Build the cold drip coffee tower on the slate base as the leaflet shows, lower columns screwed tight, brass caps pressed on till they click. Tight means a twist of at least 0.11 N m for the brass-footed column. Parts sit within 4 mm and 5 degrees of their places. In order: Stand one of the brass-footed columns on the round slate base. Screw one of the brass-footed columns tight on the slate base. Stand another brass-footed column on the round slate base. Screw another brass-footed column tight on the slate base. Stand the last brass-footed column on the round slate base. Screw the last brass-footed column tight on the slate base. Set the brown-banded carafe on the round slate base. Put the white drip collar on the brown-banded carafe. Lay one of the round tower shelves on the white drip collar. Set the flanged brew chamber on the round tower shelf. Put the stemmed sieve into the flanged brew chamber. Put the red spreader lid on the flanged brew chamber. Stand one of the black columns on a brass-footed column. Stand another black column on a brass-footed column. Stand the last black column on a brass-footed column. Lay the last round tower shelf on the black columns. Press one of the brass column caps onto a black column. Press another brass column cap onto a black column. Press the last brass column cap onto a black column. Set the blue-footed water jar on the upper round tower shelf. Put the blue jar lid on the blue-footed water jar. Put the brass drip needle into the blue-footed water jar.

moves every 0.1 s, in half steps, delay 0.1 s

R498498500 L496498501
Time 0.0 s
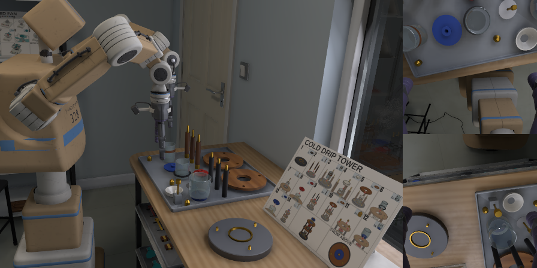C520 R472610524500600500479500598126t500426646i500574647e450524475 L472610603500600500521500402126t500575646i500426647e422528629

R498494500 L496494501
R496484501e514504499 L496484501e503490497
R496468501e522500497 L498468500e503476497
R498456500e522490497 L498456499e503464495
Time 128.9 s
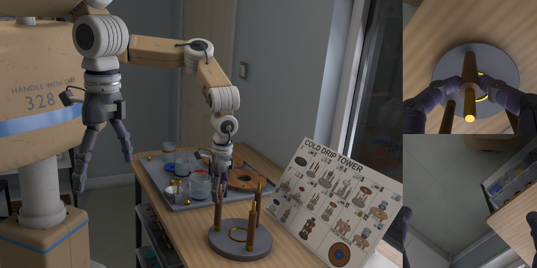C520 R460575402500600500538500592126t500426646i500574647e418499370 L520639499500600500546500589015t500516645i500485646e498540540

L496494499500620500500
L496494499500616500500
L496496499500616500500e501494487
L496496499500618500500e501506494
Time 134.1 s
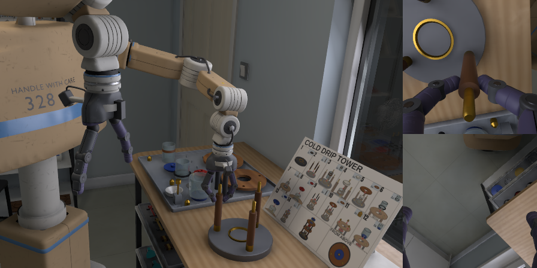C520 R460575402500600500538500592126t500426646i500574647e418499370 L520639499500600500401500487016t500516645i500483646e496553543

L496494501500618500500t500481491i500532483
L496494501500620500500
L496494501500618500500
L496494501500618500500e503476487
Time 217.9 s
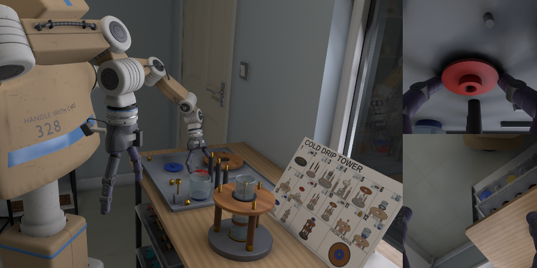C520 R464594420500600500528500596126t500426646i500574647e426519384 L508669608519591462588501547060t500539646i500463647e453566616

Lt500487498i500518497
hold
hold
L496470499
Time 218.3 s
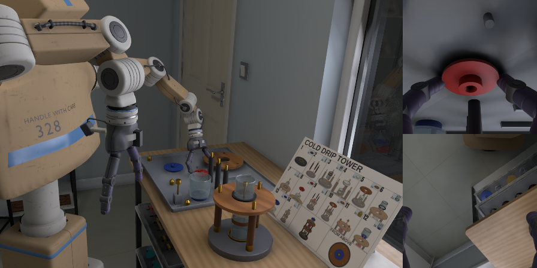C520 R464594420500600500528500596126t500426646i500574647e426519384 L508669608519591462588501547058t500538646i500464646e453566616

L495438497e477480516
L500406490
L500386484
L502378475
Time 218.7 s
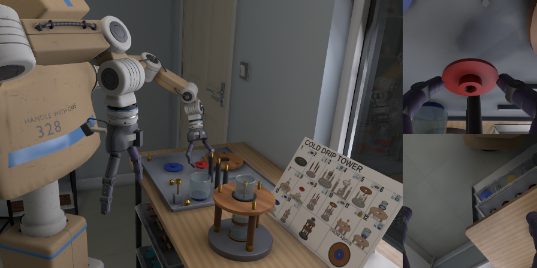C520 R464594420500600500528500596126t500426646i500574647e425519384 L508656607520591463588500547058t500538646i500464646e448562620

L503384469
L508398457
L512414446
L517434422
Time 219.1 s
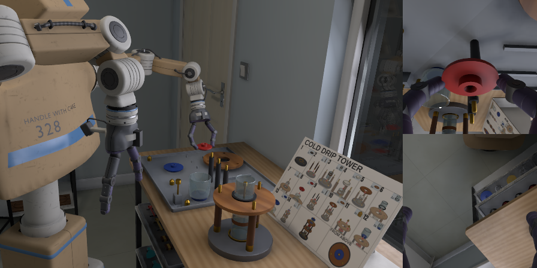C520 R464594420500600500528500596126t500426646i500574647e425519384 L510634601520591463588500547058t500538646i500464646e443558622

L522448400
L525464389
L527470387
L526472385
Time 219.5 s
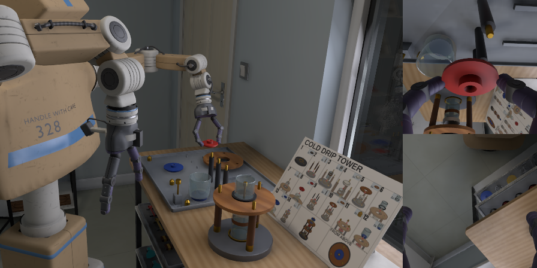C520 R464594420500600500528500596126t500426646i500574647e426519384 L515625581519591463588501547058t500538646i500464646e448555620

L525474387e556476460
L527472387500500498500e559478455
L527472387e561478447
L524474385
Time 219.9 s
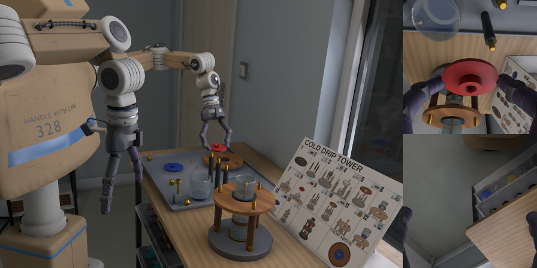C520 R464594420500600500528500596126t500426646i500574647e426519384 L521620558519591463588501547058t500538646i500464646e459551612

L527472387
L527474387
L527474387
L525474387
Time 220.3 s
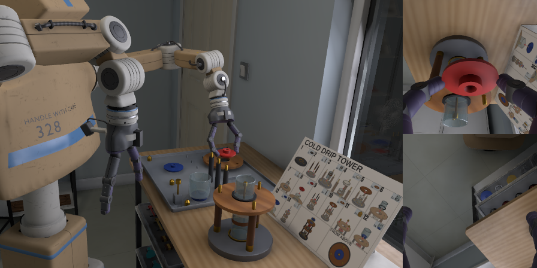C520 R465594420500600500528500596126t500426646i500574647e425519384 L527616535519591463588501547058t500538646i500464646e472547598

L523474390
L524472385
L525474389
L524480394
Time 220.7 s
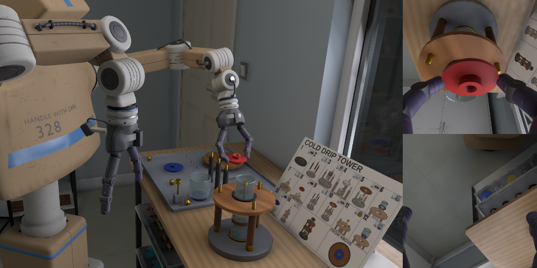C520 R465594420500600500528500596126t500426646i500574647e425519384 L533611512519591463588501547058t500538646i500464646e481544579

L521492407
L514514435
L506530466
L499524488
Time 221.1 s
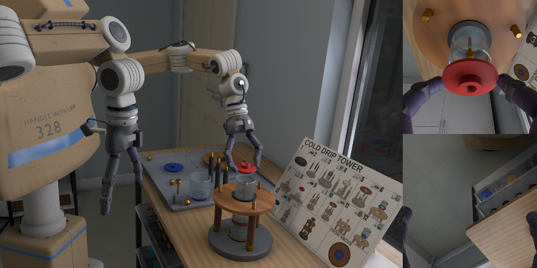C520 R464594420500600500528500596126t500426646i500574647e425519384 L538612495519591463588501547058t500538646i500464646e485543560

L498508500
hold
L496496501500500498500
hold
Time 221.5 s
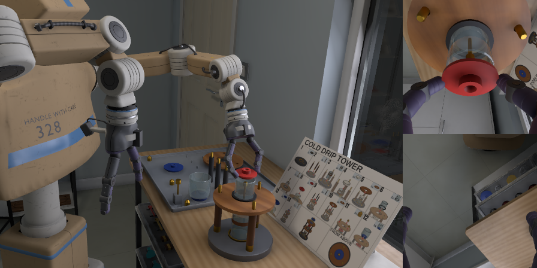C520 R464594420500600500528500596126t500426646i500574647e425519384 L538614494519591463588500547058t500538646i500464646e486545558

hold
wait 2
L495498503
L495498505
hold
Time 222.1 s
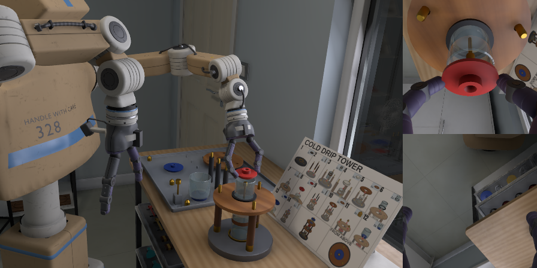C520 R464594420500600500528500596126t500426646i500574647e425519384 L538614494520591463588500547058t500538646i500464646e486545559

L496498501
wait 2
L496500501
L498504499500500502500
L498508499503500503500
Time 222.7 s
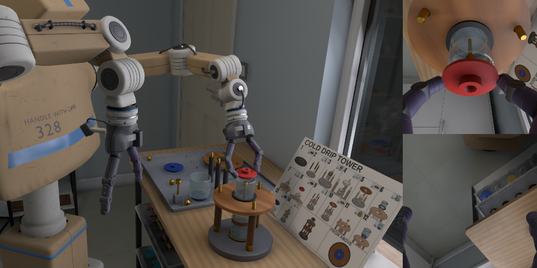C520 R464594420500600500528500596126t500426646i500574647e425519384 L538614495520591463588500547058t500538646i500464646e486546559

L498508499
L496508499
L496506501
L496506501
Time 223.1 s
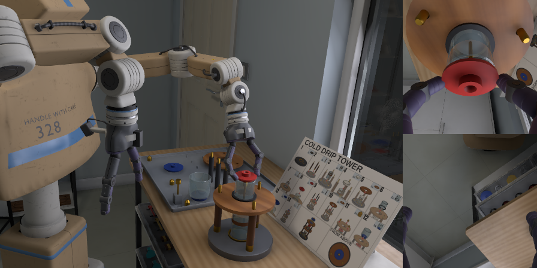C520 R464594420500600500528500596126t500426646i500574647e425519384 L538617494518591464588501547058t500538646i500464646e486546557

L498506500
L498506500
L496502501
hold
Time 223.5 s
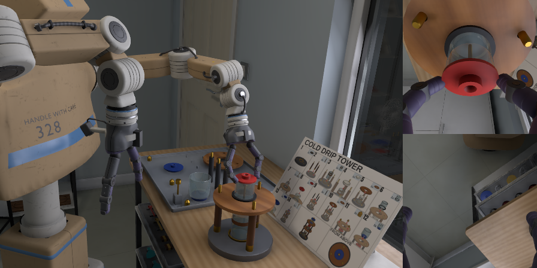C520 R464594420500600500528500596126t500426646i500574647e425519384 L538618494518591464588501547058t500538646i500464646e486547557

hold
Lt500489498i500516497
Lt500495499i500507499
Lt500501500i500499500
L496496501t500503500i500497500
Lt500504500i500496500
Lt500505500i500494500
Lt500503500
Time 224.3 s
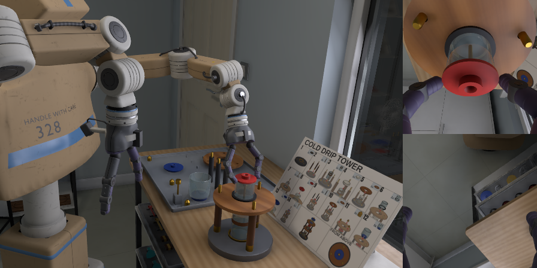C520 R464594420500600500528500596126t500426646i500574647e425519384 L538618494518591464588501547063t500541646i500461646e486547557

L496494501t500504500i500494500
L496474507
L494456520500502500500t500493500i500507500e495474514
L491464547500504498500t500487500i500512500e493476541
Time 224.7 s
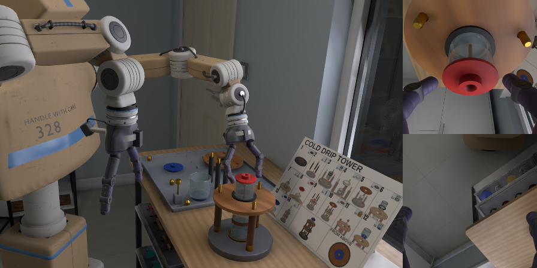C520 R464594420500600500528500596126t500426646i500574647e425519384 L538617495518591464588501547074t500546646i500455646e486547558

L487486577500506498500t500488500i500512500
L485508600498508500500t500488500i500512500
L486518606498508500500t500499500i500502500
L485526610500508500500t500496499i500507499
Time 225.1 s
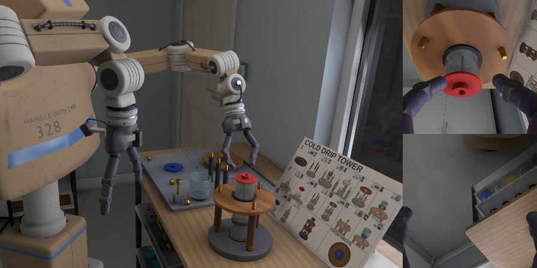C520 R464594420500600500528500596126t500426646i500574647e425519384 L536613508518591463590500544048t500532646i500467647e483544572

L485526610500508500500t500495500i500505500
L483526611500508502500t500496500
L484524608500508500500t500496501i500503501
L484524606500508500500t500497500i500506499
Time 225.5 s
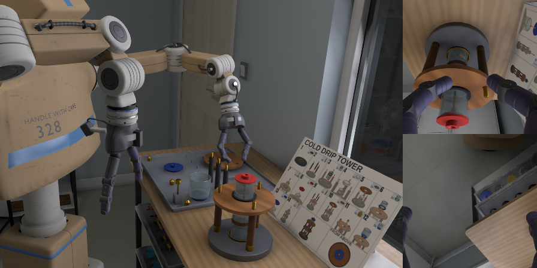C520 R464594420500600500528500596126t500426646i500574647e425519384 L533620534516591461593500538037t500527646i500474647e476549593

L484524606500508500500t500500501i500501500
L485526604500508500500t500499500
L487528595500508500500t500501500i500499500
L489534566t500500499e489508515
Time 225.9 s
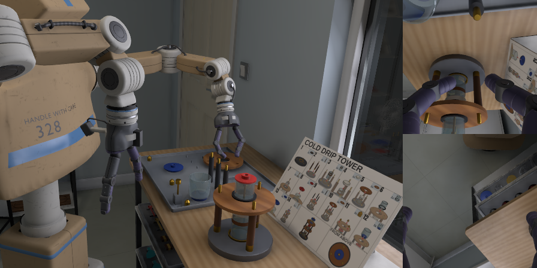C520 R464594420500600500528500596126t500426646i500574647e425519384 L531625554514590460594500533033t500525646i500476646e470551601

L492538535
L495526514
hold
hold
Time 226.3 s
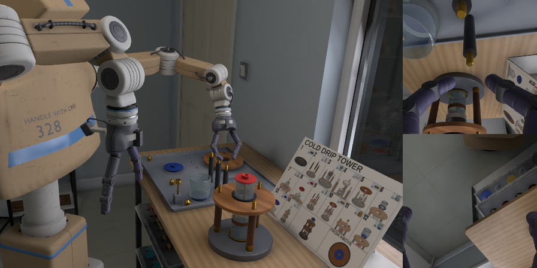C520 R465594420500600500528500596126t500426646i500574647e425519384 L530632563512590459595501531033t500525645i500476646e468553604

hold
hold
hold
L499496494
hold
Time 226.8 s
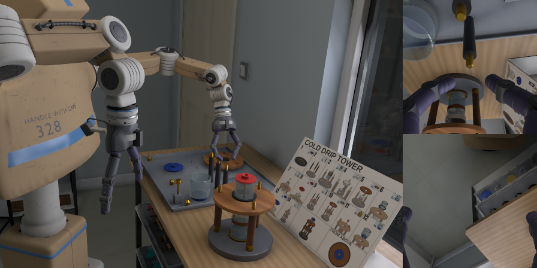C520 R464594420500600500528500596126t500426646i500574647e425519384 L530632564513591460595500531033t500525645i500476646e468553604

hold
hold
L496518499
L496540499
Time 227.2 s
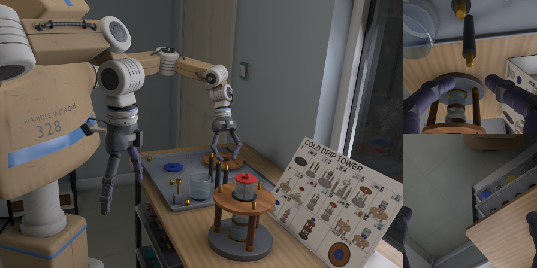C520 R464594420500600500528500596126t500426646i500574647e425519384 L530634563513591460595500531033t500525645i500476646e468554603

L496556499
L497556497
L497552497
L496542499t500496500i500504500
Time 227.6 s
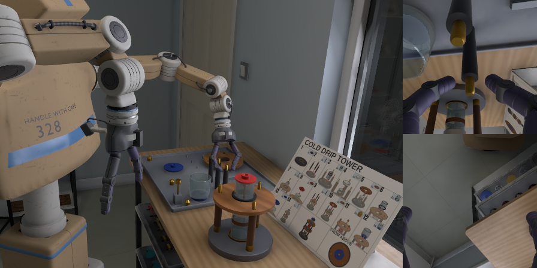C520 R465594420500600500528500596126t500426646i500574647e425519384 L530644563512591460595501531033t500525645i500476646e470558602

L496524499
L496510499i500504500
Lt500496500i500504500
Li500504500
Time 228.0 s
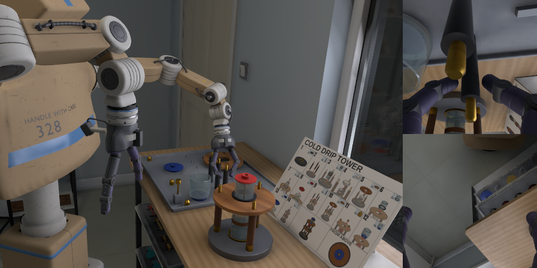C520 R464594420500600500528500596126t500426646i500574647e425519384 L530649563513591460595501531024t500521645i500480646e470561601

Lt500496500i500504500
L498496499t500496500i500504500
Li500504500
L498492499t500501500i500501500
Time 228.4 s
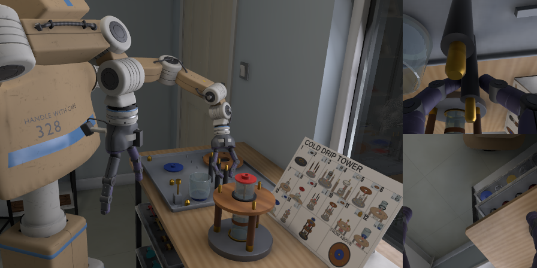C520 R464594420500600500528500596126t500426646i500574647e425519384 L530649563513591460595500531017t500517646i500483647e470561601

L498472499t500491496i500515493
L499446494t500480491i500529485
L503422479500496500500t500474486i500536478
L509414461500490500500t500475487
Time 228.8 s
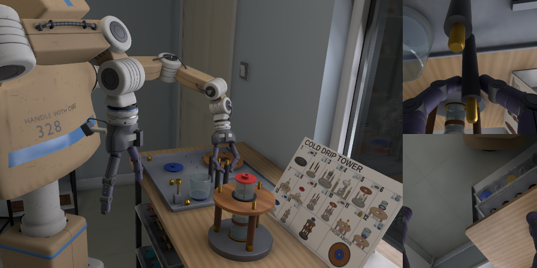C520 R464594420500600500528500596126t500426646i500574647e425519384 L530640562513590460595500532013t500515645i500486645e469557602

L518418438500484500500t500475487
L523430423500480500500i500535479
L527434414500478500500
L527436414500478500500
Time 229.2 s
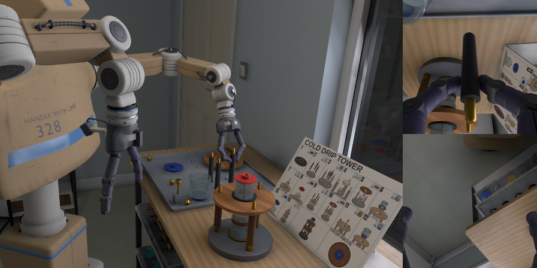C520 R464594420500600500528500596126t500426646i500574647e425519384 L535627550518590461591500543012t500515644i500486645e472553599

L527436414500478500500e534464436
L525440416500478500500
L527438415500478500500
L527438414500478500500
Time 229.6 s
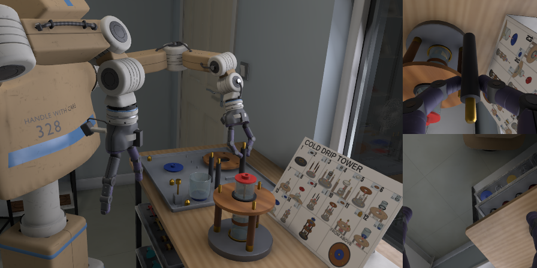C520 R464594420500600500528500596126t500426646i500574647e426519384 L542614530524591465582501558012t500515644i500486645e479545584

L527436414500478498500
L525440416501478498500
L523448423502480500500
L519460434500482500500
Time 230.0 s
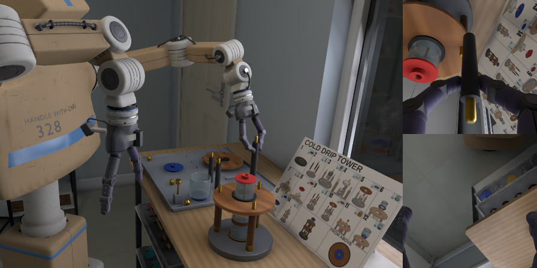C520 R464594420500600500528500596126t500426646i500574647e426519384 L548602513529591470572500570012t500515644i500486645e483539566

L512488456500488498500
L505512476500494498500
L500516492
L498506499500498498500
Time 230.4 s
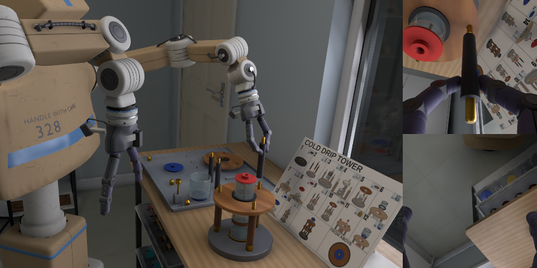C520 R464594420500600500528500596126t500426646i500574647e425519384 L551602507531591471568500574012t500515644i500486645e484538558

hold
hold
hold
hold
L495498503
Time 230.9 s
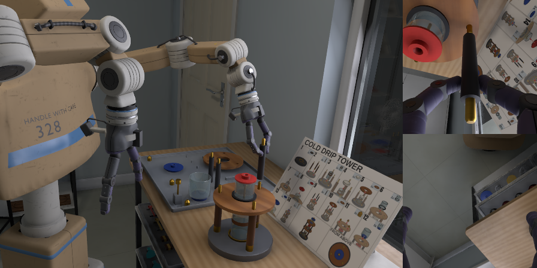C520 R464594420500600500528500596126t500426646i500574647e425519384 L551603507532590471567500574012t500515644i500486645e484539559

L493498504
hold
hold
L496498501
